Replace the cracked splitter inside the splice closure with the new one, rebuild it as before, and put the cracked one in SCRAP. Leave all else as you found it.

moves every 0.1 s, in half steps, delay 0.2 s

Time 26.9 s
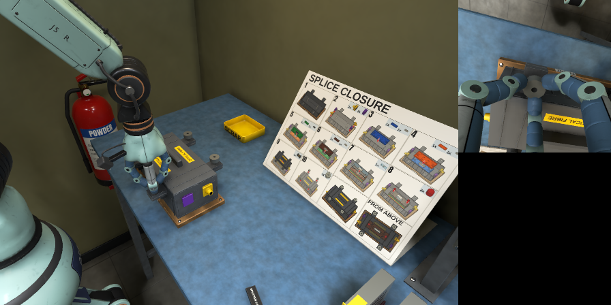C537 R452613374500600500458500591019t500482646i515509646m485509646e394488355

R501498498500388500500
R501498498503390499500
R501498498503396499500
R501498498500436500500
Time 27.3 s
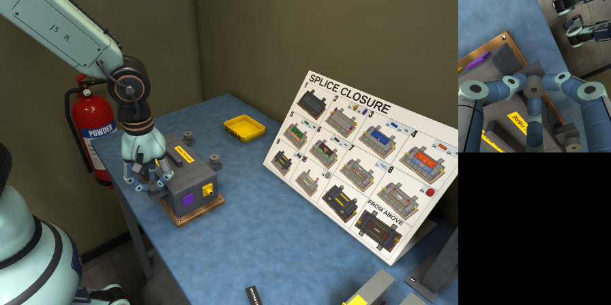C537 R452613374500600500404500529019t500482646i515509646m485509646e394488355

R503498499498476499500i490489493m512491493
hold
hold
Rt500505498i495494497m506496497
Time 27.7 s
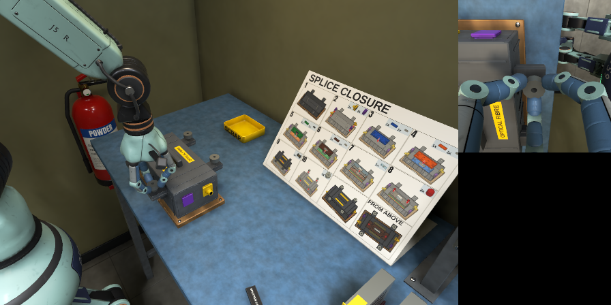C537 R452613374500600500401500490019t500482646i514509646m484509646e394488355

R502496501500510500500t500501500i500500501m501500500
R502496501500548500500t500498500i502501500m498501500
R502498501500588500500t500497500i503501500m497501500
R500500500500606500500
R498500499500610500500
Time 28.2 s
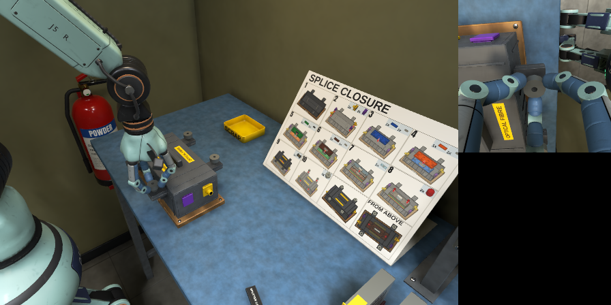C537 R452612374500600500400500506023t500481647i516510647m483511647e394488355

R500500500500612500500
R500500500500610500500i501501500
R500500500499610502500t500499500m499501500
R500500500499610502500i501501500
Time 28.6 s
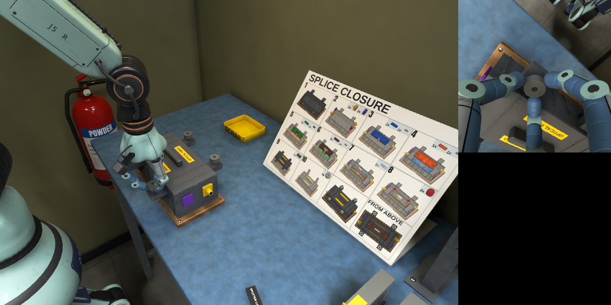C537 R452612374500600500429500570027t500478647i518510647m481511647e393488355

R500500500500612500500
R500500500500610500500i501500500
R500500500500610500500
R500500500500610500500
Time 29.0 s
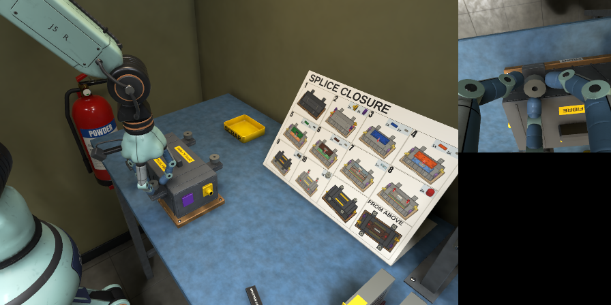C537 R452612374500600500515500599029t500477647i519511647m480511647e393488355

R500500500499610502500
R500500500499610502500
R500500500498612499500
R500500500498610499500
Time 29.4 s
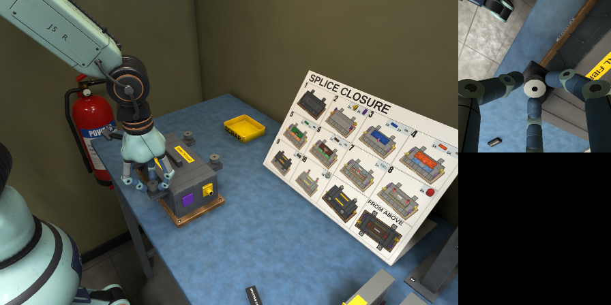C537 R452612374500600500583500555030t500477647i520511647m480511647e394488355

R500500500500608500500
R500500500500612500500
R500500500500610500500
R500500500500608500500
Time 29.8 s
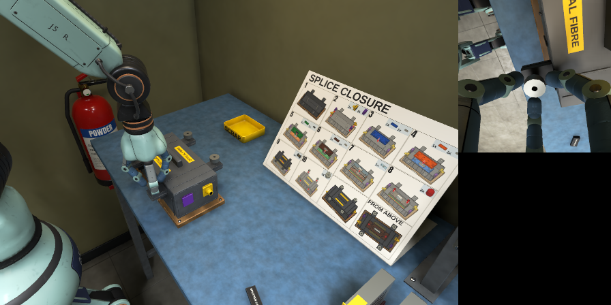C537 R452612374500600500597500474030t500477647i520511647m480511647e394488355

R500500500500612500500
R500500500500612500500
R500500500500608500500
R500500500498608499500
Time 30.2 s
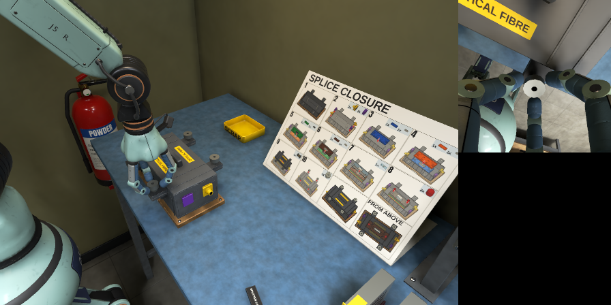C537 R452612374500600500545500411030t500477647i520511647m480511647e394488355

R500500500498610499500
R500500500500612500500
R500500500500610500500
R500500500500600500500
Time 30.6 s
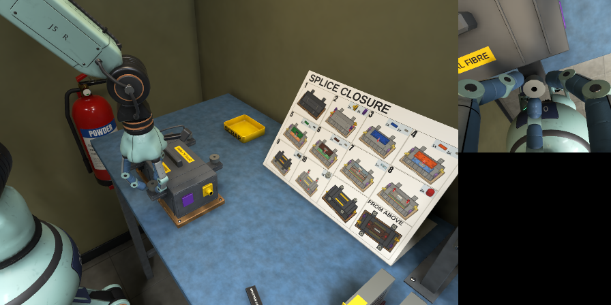C537 R452612374500600500464500407030t500477647i520511647m480511647e393488355

R500500500500562500500
hold
hold
hold
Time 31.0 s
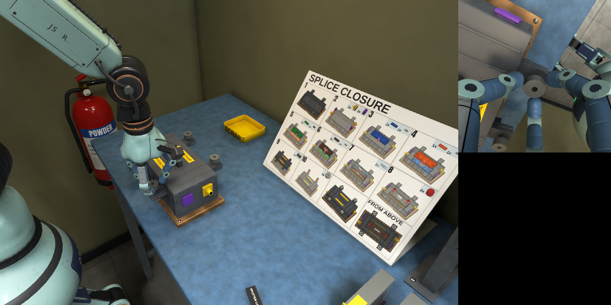C537 R452612374500600500414500448030t500477647i520511647m480511647e393488355

R500502500t500505500i495498500m505498500
R500504500
Rt500505500i495497500m505497500
R500502500499494502500t500499500i495497500m501499500
R500502500500454500500t500503499i496497498m504497498
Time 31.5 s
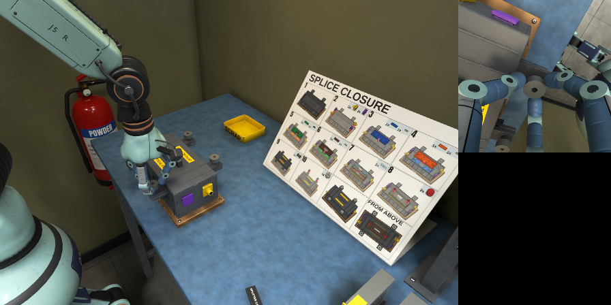C537 R452613374500600500412500452023t500480647i517510647m483510647e394488355

R500502500500412500500t500508496i492495495m510495495
R500500500500392500500t500512494i488492492m515493492
R500500500500390500500t500512495i488492493
R500498500502390501500
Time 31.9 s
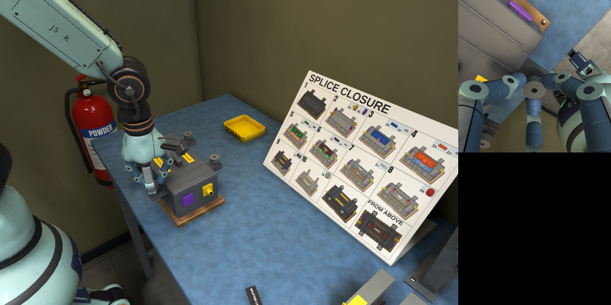C537 R452613374500600500434500425021t500481647i515509647m483508647e394488356

R500498500502390501500i488491493m514495493
R500500500500390500500
R500498500501390498500
R500498500502390501500
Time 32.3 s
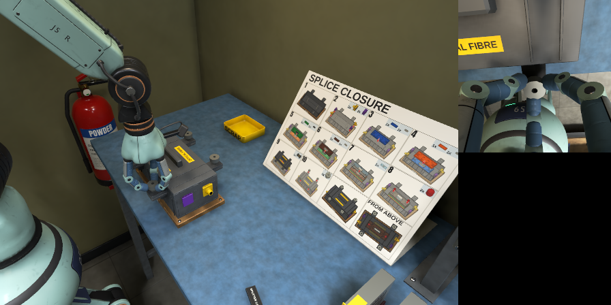C537 R452613374499600500511500401019t500482646i514509646m484508646e394488356

R501498498502388501500
R501498498500392500500
R500498500500390500500
R500498500500390500500
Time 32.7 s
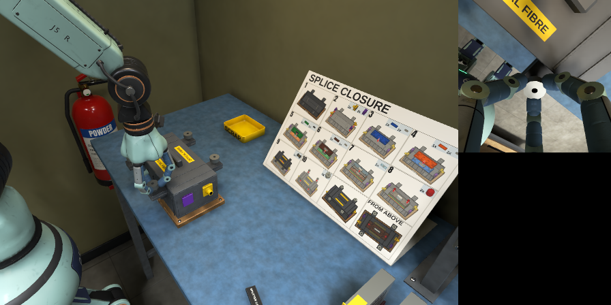C537 R452613374500600500581500442019t500482646i515509646m484508646e394488355

R500498500502388501500
R500498500502390501500i488490493m514496494
R500498500500388500500
R500498500501388498500
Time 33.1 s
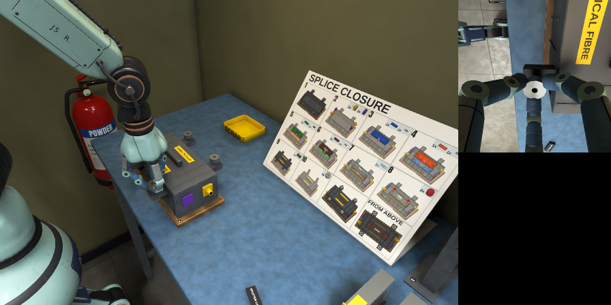C537 R452613374500600500599500511019t500482646i515509646m484508646e394488355

R500500500500390500500
R500498500500392500500
R500498500500390500500
R500500500500390500500
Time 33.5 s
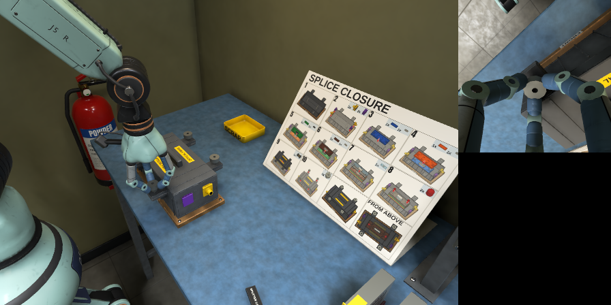C537 R452613374500600500549500587020t500482646i515509646m485509646e394488355

R500498500502388501500
R500498500502392501500
R500500500500390500500
R500498500500388500500
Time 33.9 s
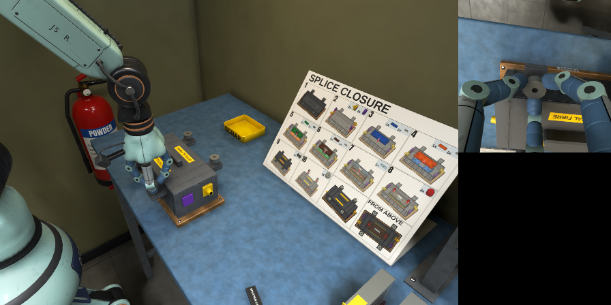C537 R452613374500600500477500597020t500482646i515509647m485509646e394488355

R500498500500390500500
R500498500501390498500
R500498500501396498500
R500498500500436500500
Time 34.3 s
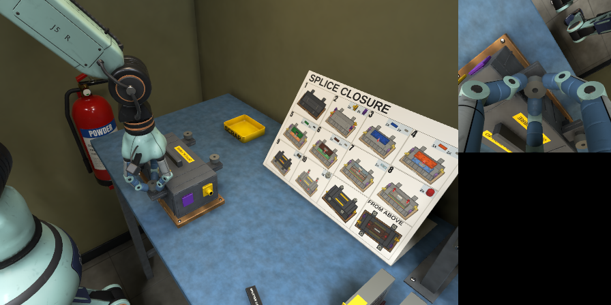C537 R452613374500600500408500540020t500482646i515509647m485509646e394488356

R500498500500476500500
hold
hold
Rt500508496i490493494m510496495
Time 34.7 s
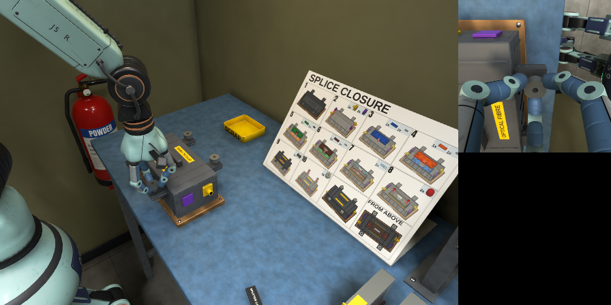C537 R452613374500600500400500490020t500482646i515509647m485509646e394488355

R500498500500508500500t500503499i496497499m504499499
R500496500500550500500t500499500i501500500m499501500
R500498500500594500500t500497500i503501500m497501500
R500500500500612500500t500496499i503503499m496501499
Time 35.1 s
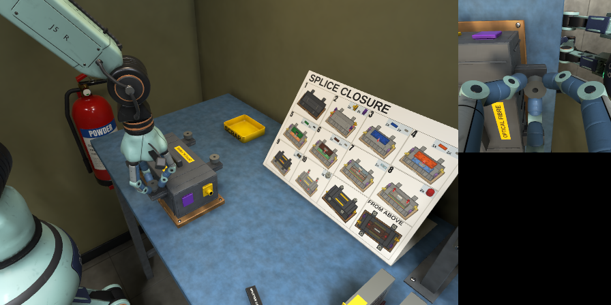C537 R452613374500600500400500498021t500482647i516509647m484510647e394488355

R500500500499618502500t500497500m497501500
R500500500499618502500
R500500500500616500500
R498500499500616500500
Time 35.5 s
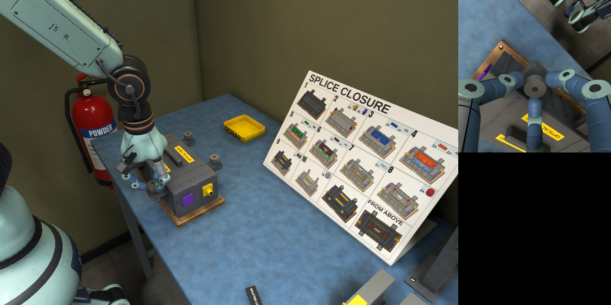C537 R452612374500600500433500574029t500478646i520511646m481511646e394488355

R498500499500616500500
R500500500500614500500t500499500
R502500501499618502500
R500500500499616502500
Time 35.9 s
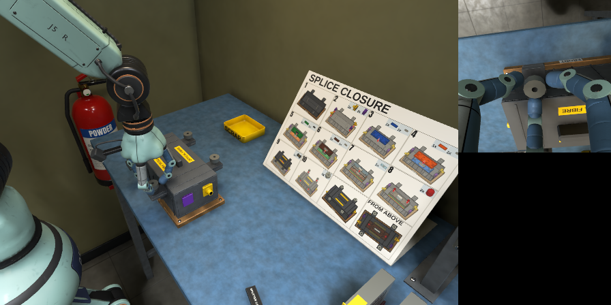C537 R452612374500600500515500599029t500477647i520512646m481512646e393488355

R500500500498616499500
R500500500498618499500
R500500500500618500500
R500500500500616500500
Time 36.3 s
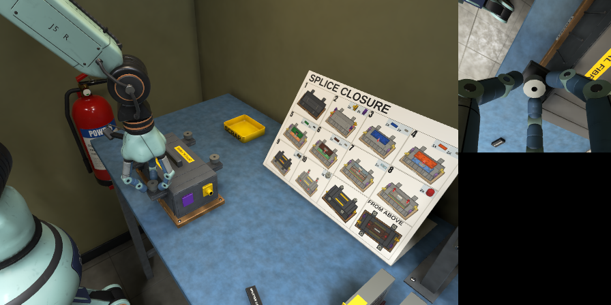C537 R452612374500600500586500551030t500477647i520512646m481512646e394488355

R500500500500618500500
R500500500500618500500
R500500500500616500500
R500500500500618500500
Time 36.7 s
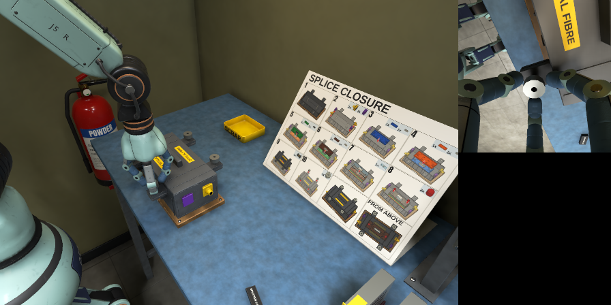C537 R452612374500600500594500466030t500477647i520512646m481512646e394488355

R500500500500616500500
R500502500498616499500
R500506500498608499500
R500504500500566500500
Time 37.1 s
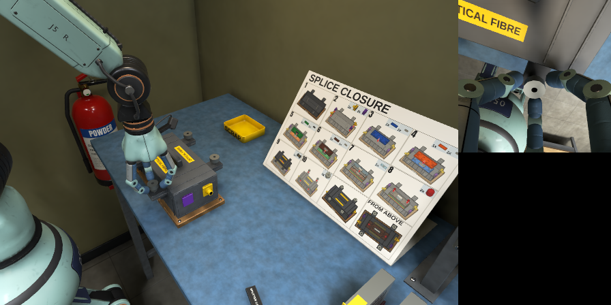C537 R452612374500600500532500405030t500477647i520512646m481512646e394488355

R500500500500526500500
R500500500500504500500
hold
hold
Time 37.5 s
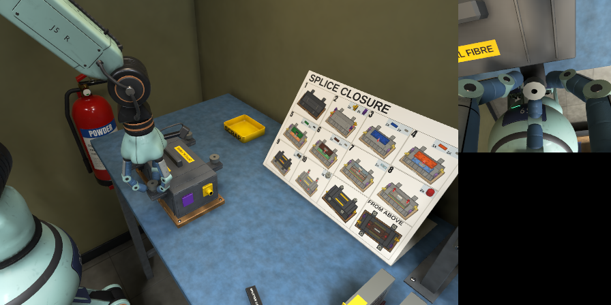C537 R452613374500600500491500400030t500477647i520512646m481512646e394488356

Rt500505500i496498500m504497500
R500502500
Rt500505500i496498500m504497500
R500500500500492500500t500501500i496497500m501500500
R500500500500450500500i496497500
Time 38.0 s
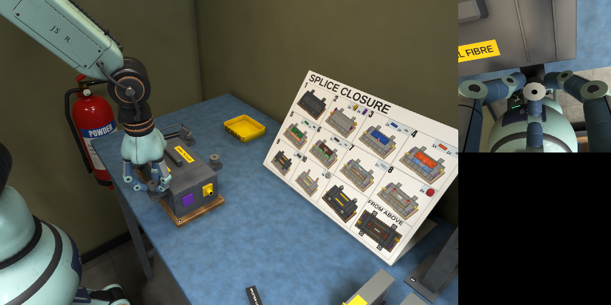C537 R452613374500600500492500400024t500480647i518510647m483510647e394488356

R500500500500406500500t500505498i496497498m506497497
R500500500500386500500t500509496i492495495m512494494
R500500500502386501500t500512494i488492492m516491491
R500500500502382501500t500511495m515492493
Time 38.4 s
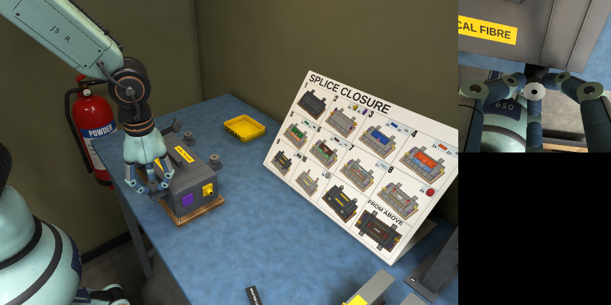C537 R452613374500600500529500404022t500481647i515510647m483509647e394488356

R500498500500384500500
R500498500500384500500m515494493
R500498500502384501500
R500498500502384501500
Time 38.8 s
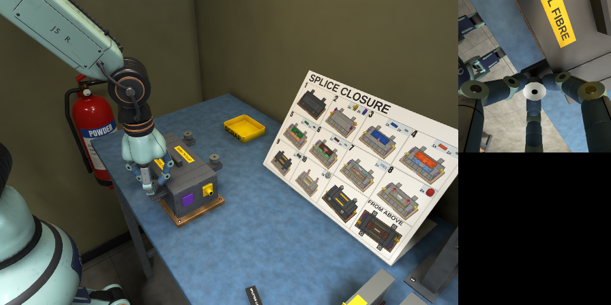C537 R452613374500600500596500472019t500482646i515509646m484508646e394488356

R502498501501382498500
R500498500501382498500
R500498500500384500500
R500498500500382500500
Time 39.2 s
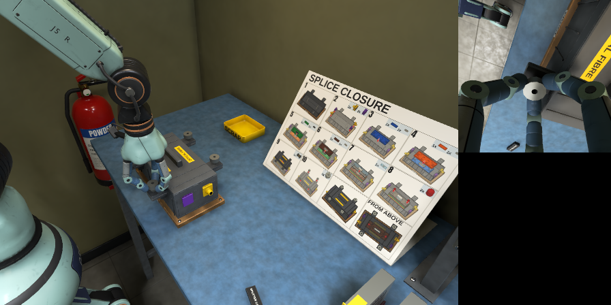C537 R452613374500600500583500556020t500482646i515509646m484508646e394488356

R500498500500382500500
R500500500500384500500
R500500500500382500500
R500500500500384500500
